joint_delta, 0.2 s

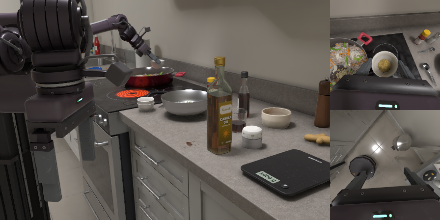R joints 5 131 -14 107 -70 37 106, 363 -493 208, 0 0 -100, 0 -100 0, 110. L joints 94 125 -83 73 -61 16 64, 237 805 173, 64 26 -72, 38 -93 1, 73. Torso joints 757. Base. Camera 578 -894 426, -17 94 -29, 99 17 -4

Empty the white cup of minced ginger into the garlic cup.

L489493501475505511478490 B500500500
